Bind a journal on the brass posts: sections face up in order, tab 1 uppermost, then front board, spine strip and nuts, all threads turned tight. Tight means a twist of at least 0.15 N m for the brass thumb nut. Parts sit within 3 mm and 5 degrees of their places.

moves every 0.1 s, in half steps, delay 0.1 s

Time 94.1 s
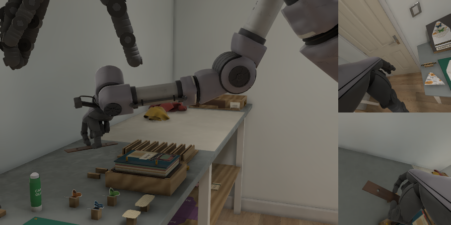C511 R446575511499600500452500588011t515527609i522561610m505545563r488542556l472541551e540519487 L476504349500600501598500521096t515512623i526395624m505394625r484394622l460398603e558510339

R566492495500556498500
R568496496500556498500
R568502496500554498500
R570510496500552500500
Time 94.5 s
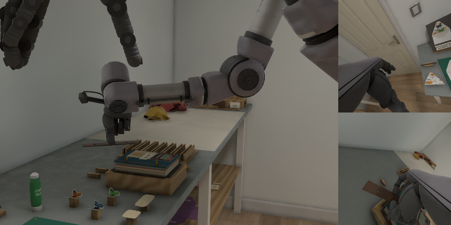C511 R461573510499600500494500600011t515527609i522561610m505545563r488542556l472541551e545521484 L476505349500600501598500521096t515512623i526395624m505394625r484394622l460398603e558510339

R570518496500550498500
R568520496500548498500
R560520496500542498500
R554518495500538498500
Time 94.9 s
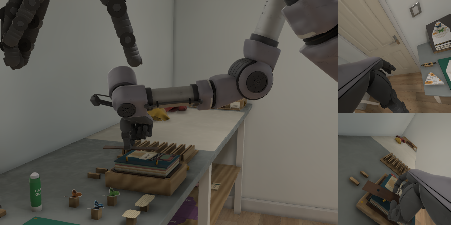C511 R476576509499600500530500595011t515527609i522561610m505545563r488542556l472541551e550522483 L476504349500600501598500521096t515512623i526395624m505394625r484394622l460398603e558510339

R539514497500528498500
R525508498498518500500
R512504500498508500500
hold
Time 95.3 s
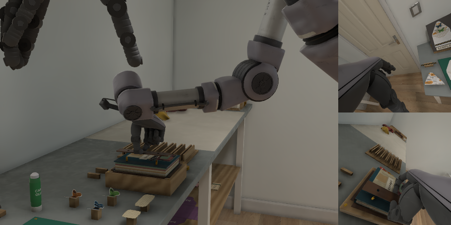C511 R483578508500600499546501589011t515527609i522561610m505545563r488542556l472541551e553523483 L476505349500600501598500521096t515512623i526395624m505394625r484394622l460398603e558510339

hold
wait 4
R498502498
R497502493
R496504489500500502500
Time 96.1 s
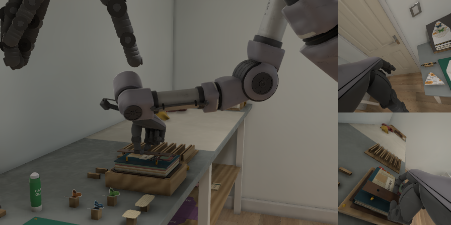C511 R484579508500600499547501588011t515527609i522561610m505545563r488542556l472541551e553523483 L476505349500600501598500521096t515512623i526395624m505394625r484394622l460398603e558510339

R494506489
R496508489
R495510491
R497512495
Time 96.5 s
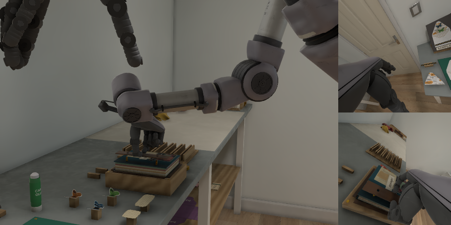C511 R483580506499600499547501588011t515527609i522561610m505545563r488542556l472541551e552523481 L476505349500600501598500521096t515512623i526395624m505394625r484394622l460398603e558510339

R498510498
R500510500
R502510500
R502506500
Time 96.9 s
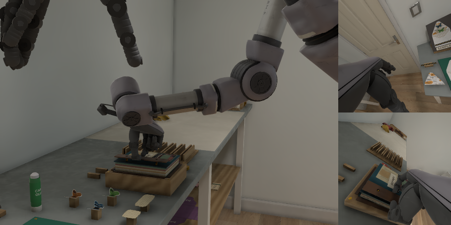C511 R482582505499600499547501588011t515527609i522561610m505545563r488542556l472541551e551523481 L476505349500600501598500521096t515512623i526395624m505394625r484394622l460398603e558510339

R500504500
hold
hold
hold
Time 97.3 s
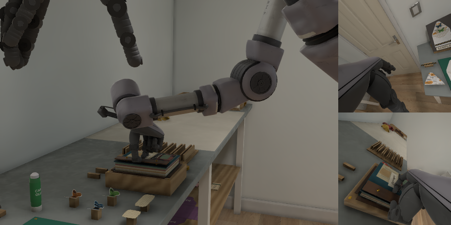C511 R482583505499600499547501588011t515527609i522561610m505545563r488542556l472541551e551523481 L476505349500600501598500521096t515512623i526395624m505394625r484394622l460398603e558510339

R500506500t501504499i500496499
R500512500t500499500i500499500
Ri500501500
R500504500t500499500
Rt500499500i500502500
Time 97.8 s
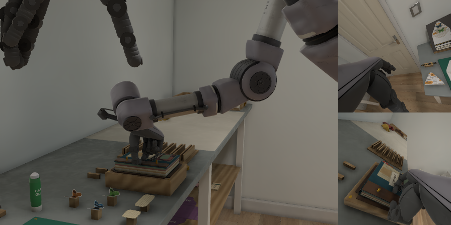C511 R482585505499600499547501588011t515527609i522561610m505545563r488542556l472541551e551523481 L476505349500600501598500521096t515512623i526395624m505394625r484394622l460398603e558510339

R500498500t500497500i500506500m500499503r500499503l500499502
R500492500t500493500i501509500m500499505r500499505l500499504
R502486500t500491502i501511500m500500506r500498506l500499504
R504476503500492500500t501495500i501507500m500500506r500499505l500499505
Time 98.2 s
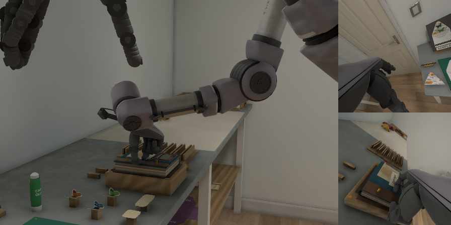C511 R482584505499600499547501588017t515523609i523566610m505544565r488541559l472540552e551523481 L476505349500600501598500521096t515512623i526395624m505394625r484394622l460398603e558510339

R505468505500478500500t500499500m500500506r500499504l500499504
R506468509500456500500m500499505r500500503l500499504
R512474512500436500500t500501499r500500502l500499503
R515478517502422500500
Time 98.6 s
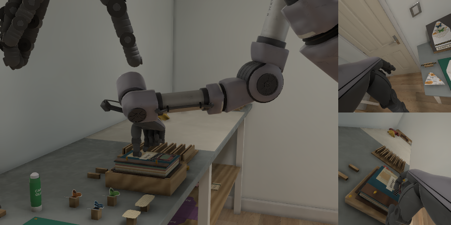C511 R483578506499600499531501595025t515519609i523573610m505544573r489540565l473539558e557524482 L476504349500600501598500521096t515512623i526395624m505394625r484394622l460398603e558510339

R517480519502416500500r500500501
R517480519502414500500
R515480519500412500500
R517480519500410500500
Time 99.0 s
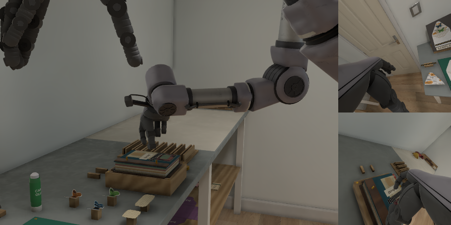C511 R486574510500600500472500596024t515519608i523573610m505543574r489540566l473538560e575525489 L476505349500600501598500521096t515512623i526395624m505394625r484394622l460398603e558510339

R517482519500412502500
R515482519500416502500
R513484517500424500500
R510488512500442500500
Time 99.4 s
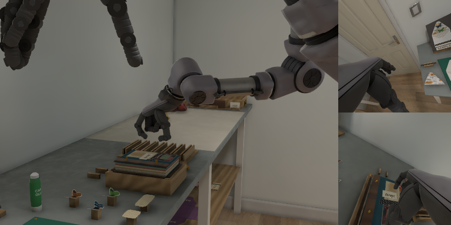C511 R490570514500600501420500560024t515519608i523573610m505543574r489540566l473538560e591518509 L476505349500600501598500521096t515512623i526395624m505394625r484394622l460398603e558510339

R507492507498464500500
R504498503498484500500
hold
hold
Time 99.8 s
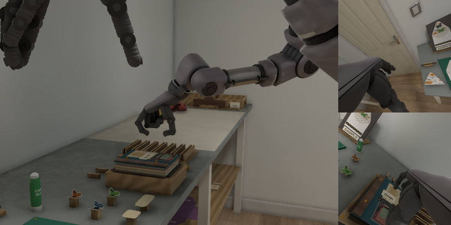C511 R491567515500600501405500533024t515519608i523573610m505543574r489540566l473538560e595510523 L476505349500600501598500521096t515512623i526395624m505394625r484394622l460398603e558510339

hold
R500500502500500500500
Rt500498504i500503505m500500505
Rt500491512i501513513m500505522
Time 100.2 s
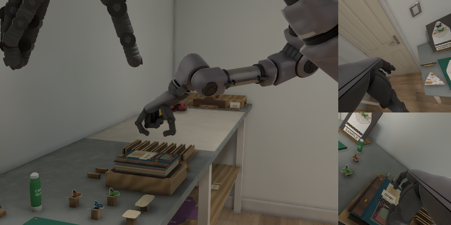C511 R491568515500600501405500532024t515519608i523573610m505543574r489540566l473538560e595510524 L476505349500600501598500521096t515512623i526395624m505394625r484394622l460398603e558510339

Rt500478516i502525515m500527544
Rt500474511i502524509m500552545
Rt500478503i502518501m500556528
Rt500488499m500539509
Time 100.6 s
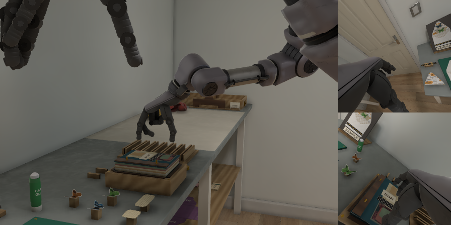C511 R492568515500600501405500532066t515500624i525598626m505565617r489540566l473538560e595510524 L476505349500600501598500521096t515512623i526395624m505394625r484394622l460398603e558510339

Rm500519500
hold
hold
hold
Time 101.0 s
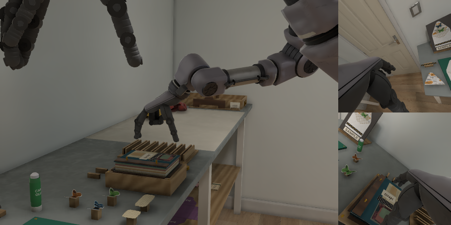C511 R492568515500600501405500532096t515488623i526605624m505606625r489540566l473538560e595510524 L476505349500600501598500521096t515512623i526395624m505394625r484394622l460398603e558510339

R506502509500498500500t500502500i499494501m500497500
R516504523500496500500t500505501i499490501m500494500
R531506544500492500500t500508501i499488501m500491500
R540510558500490500500t500510501i499489500m500489500
R551514570500488500500t500511500i499489500m500489500
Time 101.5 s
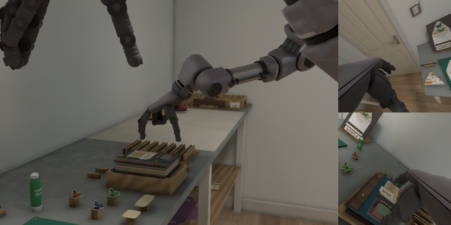C511 R495568520500600501404500529091t515493624i525596625m505601625r489540566l473538560e597504532 L476504349500600501598500521096t515512623i526395624m505394625r484394622l460398603e558510339

R554518575500488500500t500511500i499489500m500489500
R554524575498488500500t500511500i499489500m500489500
R552532572498490500500t500511500i499495500m500489500
R546540563500492500500t500511500i500495500m500489500
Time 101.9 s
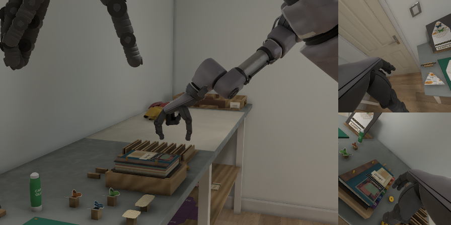C511 R506572535500600500402500521064t515506624i524582625m505587625r489540566l473538560e598483550 L476505349500600501598500521096t515512623i526395624m505394625r484394622l460398603e558510339

R536544549500494500500t500502500i500498500m500499500
R521548528500496500500t500505500i500494500m500498500r500500498l500500498
R509548516t499500500i500498500m500498500r500499500l500499500
R504538503500498500500t500499500i500501500m500499500
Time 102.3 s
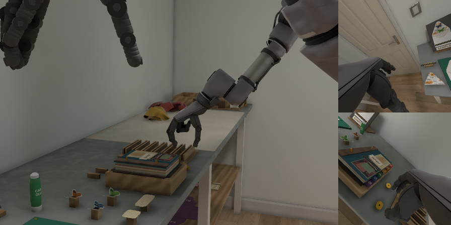C511 R514582546500600500401500516050t515514624i523577625m505580625r489540566l473538559e599481550 L476505349500600501598500521096t515512623i526395624m505394625r484394622l460398603e558510339

R500526500t500504500i500498500m500497500r500500501l500500501
Rt500501500i500500501m500499500
R500502500t500502500i500499500m500499500
Rt500501500i500501500m500499500
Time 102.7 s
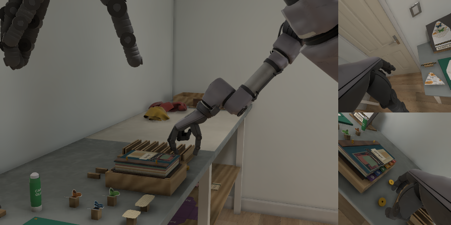C511 R514587547500600500401500515046t515516624i523576625m505577625r489540566l473537560e601488545 L476505349500600501598500521096t515512623i526395624m505394625r484394622l460398603e558510339

hold
hold
R501518496t500503500i500496500m500497500
R502536490t500505500i499495500m500495500
R500544486i499495500
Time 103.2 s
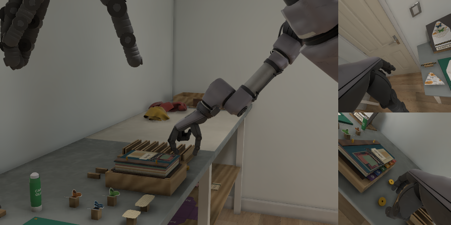C511 R514589547500600500401500515043t515518624i523576625m505576625r489540566l473538560e601490544 L476505349500600501598500521096t515512623i526395624m505394625r484394622l460398603e558510339

R498540489t500504500i499495500m500495500
R497530493t500504500i499495500m500495500
R499520494t500504500i499494500m500495500
R501512496t500504500i499494500m500495500
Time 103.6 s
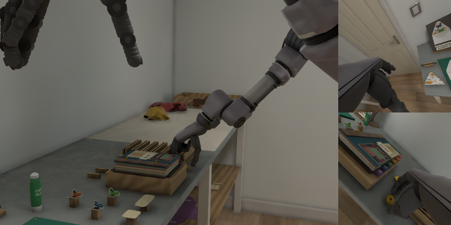C511 R514597544500600500401500515031t515523624i522569626m505569625r489540566l473538560e601498536 L476504349500600501598500521096t515512623i526395624m505394625r484394622l460398603e558510339

Rt500505500i499494500m500495500
Rt500505500i499494500m500495500
Rt500505500i499494500m500495500
Rt500500499i500499500m500495500
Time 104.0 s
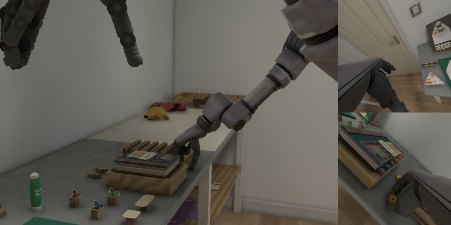C511 R514599544500600500401500515020t515528625i522562626m505563625r489540566l473538560e601500534 L476505349500600501598500521096t515512623i526395624m505394625r484394622l460398603e558510339

Rt500505499i500497499m500499500
Rt501512497i500494498m500497498r500500498l500500498
Rt501518495i499492497m500495497r500500497
Rt501513496i499493497m500495497l500500497
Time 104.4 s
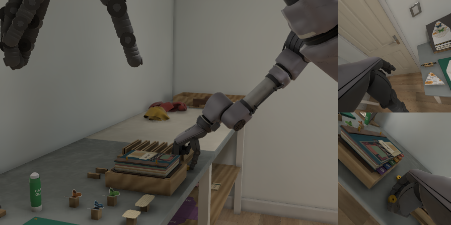C511 R514599544500600500401500515019t515527624i522561626m505561626r489540566l473538560e601500534 L476505349500600501598500521096t515512623i526395624m505394625r484394622l460398603e558510339

Rt501513497i499492498m500494498r500500497
Ri499492498r500500497l500500498
Rt502514497m500493498l500500498
R500492502t502514496m500493497r500500497l500500498
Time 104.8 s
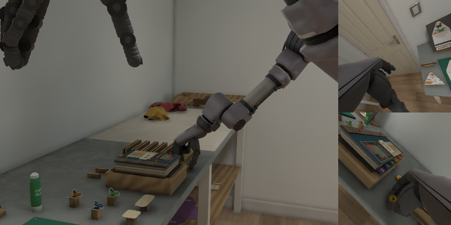C511 R514599544500600500401500515017t515529624i522560626m505562625r489540562l473538556e601500534 L476505349500600501598500521096t515512623i526395624m505394625r484394622l460398603e558510339

R499480504t502515496i499492497l500500498
R501460508i499491497r500501497l500501498
R501440508l500501498
R499422504500498500500t501516495r500501498l500501498
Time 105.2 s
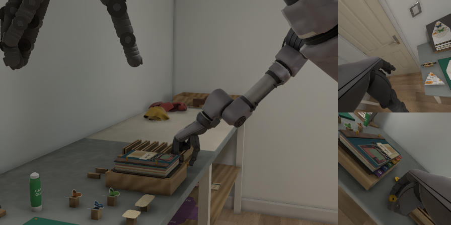C511 R514594544500600500401500515016t515529625i522560626m505561625r489540559l473538554e602496538 L476504349500600501598500521096t515512623i526395624m505394625r484394622l460398603e558510339

R494416491500494500500t502517495i499491497m500492497r500501498l500501498
R482428464500482500500t502518495i499490497
R468444439498472500500r500501499l500501499
R459466422498464500500r500501500
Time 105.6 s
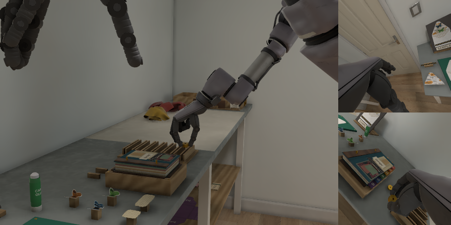C511 R514579544500600501401500512016t515529624i522560626m505561625r488542556l472539552e598478553 L476505349500600501598500521096t515512623i526395624m505394625r484394622l460398603e558510339

R455476413500458500500
R458486415500450500500
R464490429500440500500
R471494446500430500500
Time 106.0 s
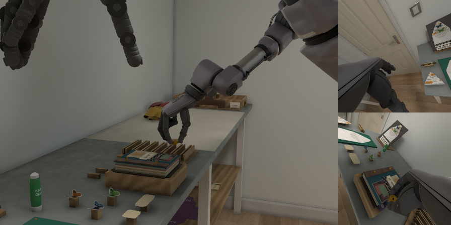C511 R505572527500600500401500484016t515530625i522560626m505561625r488543556l472540551e595484550 L476505349500600501598500521096t515512623i526395624m505394625r484394622l460398603e558510339

R479500460500422498500
R485502471500420498500
R485502473500418500500
R485502473498418500500
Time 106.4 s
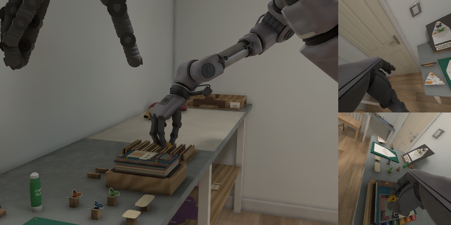C511 R499572515500600501427501431016t515530625i522560626m505561625r488543556l472540551e584485552 L476505349500600500598500521096t515512623i526395624m505394625r484394622l460398603e558510339

R485502471498418498500
R485502473500416498500
R485504473500418498500
R486506473500420498500
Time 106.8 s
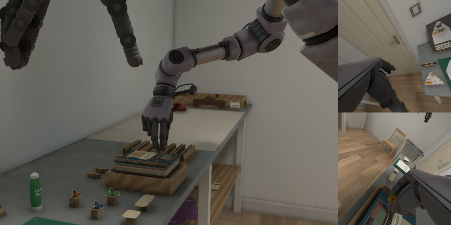C511 R495572508499600500480500402016t515530625i522560626m505561625r488543556l472540551e572496545 L476505349500600500598500521096t515512623i526395624m505394625r484394622l460398603e558510339

R486506473500418498500
R486506475502422498500
R486504477502428498500
R491504482502444498500
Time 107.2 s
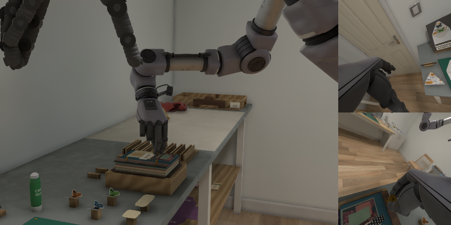C511 R492573502499600499539500408016t515530625i522560626m505561625r488543556l472540551e558510527 L476504349500600500598500521096t515512623i526395624m505394625r484394622l460398603e558510339

R494504489503464496500
R498504498505482497500
hold
R502500502
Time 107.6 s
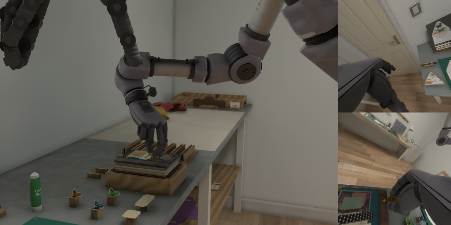C511 R490573499500600500564500424016t515530625i522560626m505561625r488543556l472540551e550514516 L476504349500600500598500521096t515512623i526395624m505394625r484394622l460398603e558510339

hold
R500500500500500500500
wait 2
R504502503
R505506505498500500500
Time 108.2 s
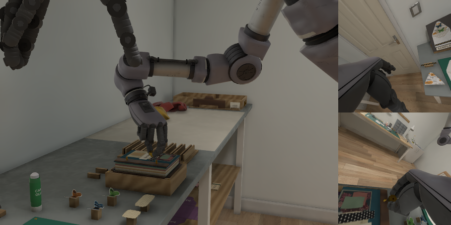C511 R490573499500600500565500424016t515530625i522560626m505561625r488543556l472540551e550515515 L476505349500600501598500521096t515512623i526395624m505394625r484394622l460398603e558510339

R507510505496500499500
R509512508
R509512508498500498500
R505510505
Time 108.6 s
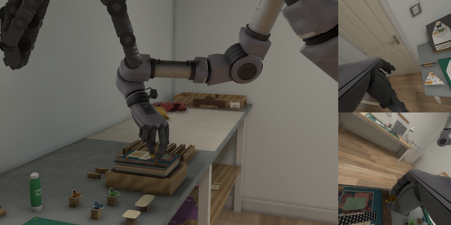C511 R492575500500600499565499424016t515530625i522560626m505561625r488543556l472540551e551514516 L476505349500600501598500521096t515512623i526395624m505394625r484394622l460398603e558510339

R500510500
R500510500
R500508500
R500508500
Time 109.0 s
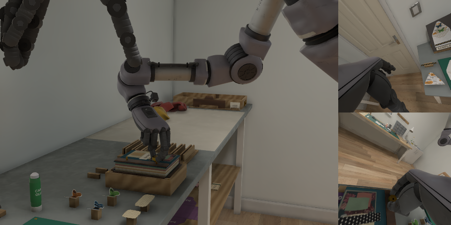C511 R493578501501600498565498424016t515530625i522560626m505561625r488543556l472540551e551515516 L476505349500600501598500521096t515512623i526395624m505394625r484394622l460398603e558510339

R500506498
R500504498
hold
R500504498
hold
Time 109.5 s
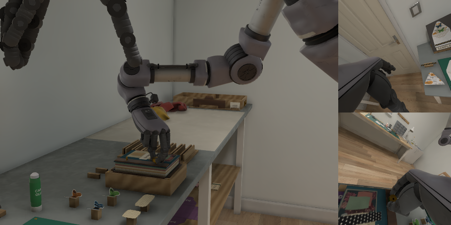C511 R493579501501600498565498424016t515529625i522560626m505561625r488543556l472540551e551515515 L476505349500600501598500521096t515512623i526395624m505394625r484394622l460398603e558510339

hold
R500502498
R500498500t501517494m500492496
R500492500
R500486500
R500484500
R500488502
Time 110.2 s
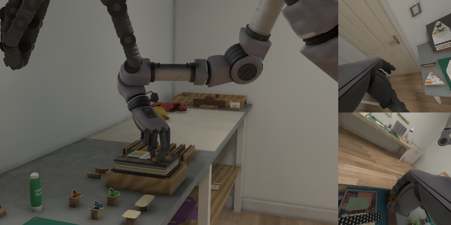C511 R493578501501600498565498424016t515529624i522559626m505561625r488543556l472540551e551515516 L476505349500600501598500521096t515512623i526395624m505394625r484394622l460398603e558510339

hold
hold
R500498500
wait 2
R500498498504500501500
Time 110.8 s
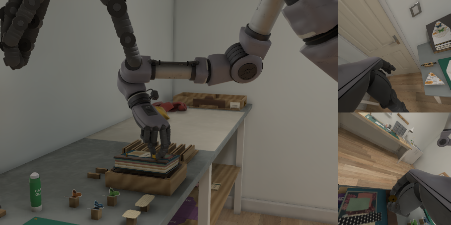C511 R493576501501600498565498424016t515529624i521559626m505561625r488543556l472540551e552514517 L476504349500600501598500521096t515512623i526395624m505394625r484394622l460398603e558510339

R498498498506500499500
R499500496508500499500
R499500496508500499500
R501504496506500499500
